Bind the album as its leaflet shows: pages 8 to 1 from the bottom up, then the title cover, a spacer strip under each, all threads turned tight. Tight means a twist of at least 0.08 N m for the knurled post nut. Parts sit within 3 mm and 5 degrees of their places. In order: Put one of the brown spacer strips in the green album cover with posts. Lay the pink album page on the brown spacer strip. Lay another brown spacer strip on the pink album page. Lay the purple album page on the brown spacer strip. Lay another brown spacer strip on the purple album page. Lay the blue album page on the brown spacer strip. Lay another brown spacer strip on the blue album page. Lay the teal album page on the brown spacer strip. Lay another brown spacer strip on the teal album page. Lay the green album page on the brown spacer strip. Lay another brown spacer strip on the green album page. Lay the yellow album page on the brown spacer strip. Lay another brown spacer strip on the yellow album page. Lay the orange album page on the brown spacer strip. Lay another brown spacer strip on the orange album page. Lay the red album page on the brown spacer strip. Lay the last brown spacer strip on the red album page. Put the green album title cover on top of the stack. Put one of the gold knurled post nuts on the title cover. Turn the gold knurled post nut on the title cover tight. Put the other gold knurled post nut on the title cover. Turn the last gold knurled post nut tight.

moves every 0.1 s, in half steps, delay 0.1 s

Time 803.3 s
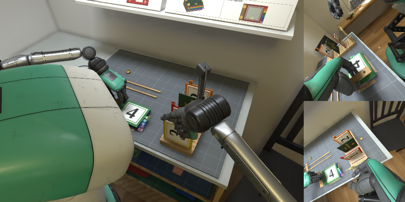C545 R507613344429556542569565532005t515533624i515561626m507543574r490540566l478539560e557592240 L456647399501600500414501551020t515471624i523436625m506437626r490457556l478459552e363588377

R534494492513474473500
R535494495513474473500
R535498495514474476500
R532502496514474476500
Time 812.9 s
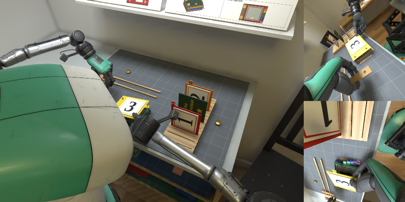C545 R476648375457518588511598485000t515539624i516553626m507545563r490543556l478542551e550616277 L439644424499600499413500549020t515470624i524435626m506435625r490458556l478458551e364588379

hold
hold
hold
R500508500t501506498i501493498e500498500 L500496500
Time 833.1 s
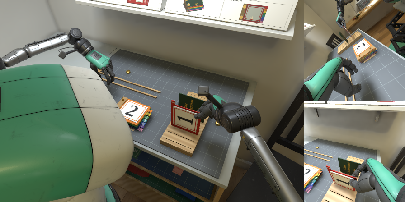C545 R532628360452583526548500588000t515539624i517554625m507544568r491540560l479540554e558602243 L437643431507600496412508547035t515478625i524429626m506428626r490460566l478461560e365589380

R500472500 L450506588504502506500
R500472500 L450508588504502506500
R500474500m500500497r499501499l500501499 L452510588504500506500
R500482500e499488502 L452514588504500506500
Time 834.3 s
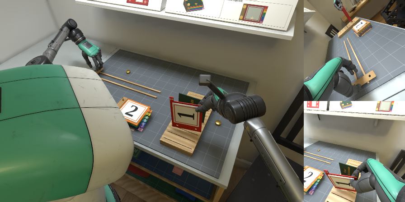C545 R532620360452583526548500588000t515539623i517554625m507545563r490543556l478542551e558598243 L416651468500600500412500548035t515478625i524429626m506428626r490460566l478461560e392607402

hold
R497478501499502502500 L500514500
R493456501500506504500 L500528500
R479448504499514513500 L498534499
R466456508497520523500 L498532499
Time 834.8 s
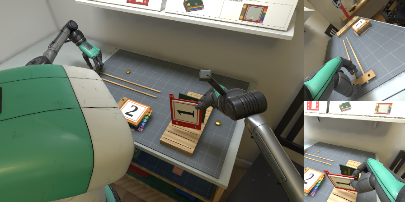C545 R532616361451583527550501587000t515539623i517554625m507545563r490543556l478542551e558596244 L416654468499600500412499548035t515478625i524429626m506428626r490460566l478461560e392608402

R462472508496524526500t503510497 L500526500
R462490508495526528500 L500520500t500496500i500504500m500504500
R460504507497526529500 L500514500t500494500i500506500m500506500
R459508509497524529500 L500508500t500494500i500506500m500506500
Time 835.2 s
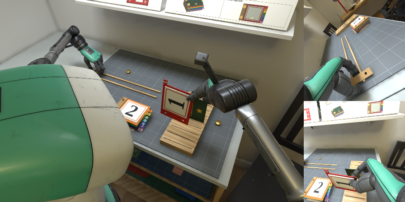C545 R523610363441573535564516575000t515539624i517554625m507545563r490543556l478542551e558593247 L416660468499600500413499548031t515477625i524430626m506430626r490460566l478461560e392610402

R459510509495524528500 Lt500494500i500505500m500505500
R461512510495524528500 Lt501493498i500503499m500504498
R459514509495524528500 Lt501488497i499505499m500506498r500499498l501500498
R460516507495524528500e498496516 Lt502485496i499507498m500507497r500500497
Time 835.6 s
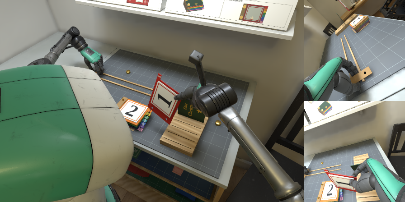C545 R515611365435562543571530564000t515539624i517554625m507545563r490543556l478542551e557593250 L415660468499600501412499548023t514473625i524436626m506435626r490460566l478461560e392610402

R463516506493524527500e498494516 Ll501499497
R463518506492524529500 Lr500500497
R463520506492524529500 L500496500r500500497l501500498
R463522506492524529500 L501488498l500500498
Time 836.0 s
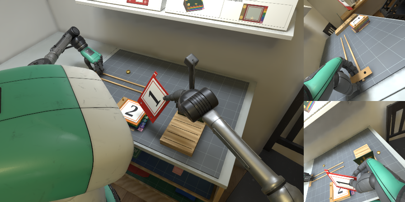C545 R507615367432551552573548549000t515539624i517554625m507545563r490543556l478542551e557593253 L415661468499600501412499548020t515472624i524437625m506437625r490460563l479460557e392610402

R463520506492524529500 L506472492t501488497m500505499r500500497l500500498
R464522504492522529500 L511456479i499505499m500504499l500500498
R464522504492522529500 L521450455t501489498r500499497l500499498
R465520505492522529500 L532454433t501490498i499504499l500499498
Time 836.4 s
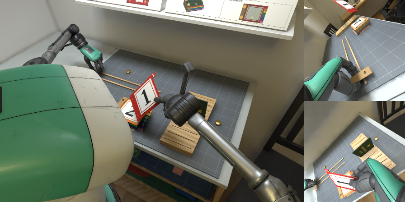C545 R498620369432538563567568531000t516539624i517554625m507545563r490543556l478542551e557595259 L417654465499600501413499548020t515471624i524437625m507436625r490460559l479460554e384605398

R465520505490522528500 L540464419t500492498m499503499r500499498l500499498
R467520506490522528500 L544474414t500494498i500503499r500499499
R466520508490524528500 L545482413t500495499i500502499m500502499r500499500
R466522508490524528500 L544486414t500496499m500501499r500499502l501500502
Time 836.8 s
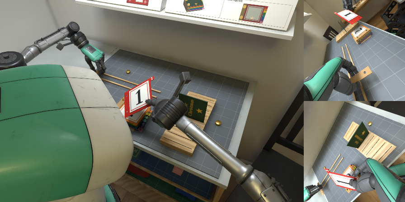C545 R492623370436530570557580518000t516539624i517554625m507545563r490543556l478542551e556598263 L425648451499600501413498549020t515472624i523437626m506436625r490459557l478459552e374594390

R469520507490522528500e492512525 L544486414t500494499i500503499m500502499
R471520507490522528500e492512525 L544488416t501492498m500503499e473478465
R470520509490522528500 L537490427t501490498i499505499m500505499r500500499l500500499
R468524508490522528500 L528494442t501489497m500505498r499499498
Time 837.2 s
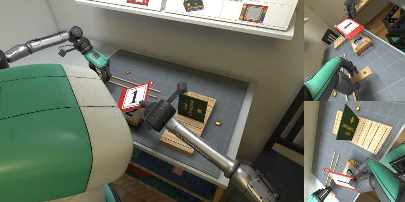C545 R484628372444522580538592501000t516539624i517554625m507545563r490543556l478542551e554602271 L435645430499600501413499549020t514471624i524436625m506436625r490458559l479459554e366585380

R470528509490522528500 L518496466l500500498
R471534507490522528500 L510500482t501491498r500499498l500499498
R475540507493518523500 L503500493498500499500t501492498
R481542505495514517500 Lm500504499r500500499
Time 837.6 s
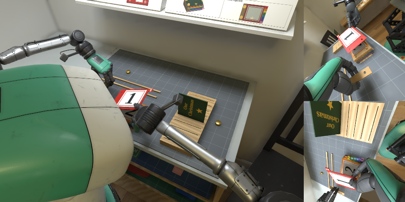C545 R478634374453517587518598490000t516539624i517554625m507545563r490543556l478542551e551608276 L439645424499600500413499548020t514471624i524436625m506436625r490457557l478458551e365584378

R490532502498508510500
R497518501
Lt501492498i500504499
R501502498 Ll500500501
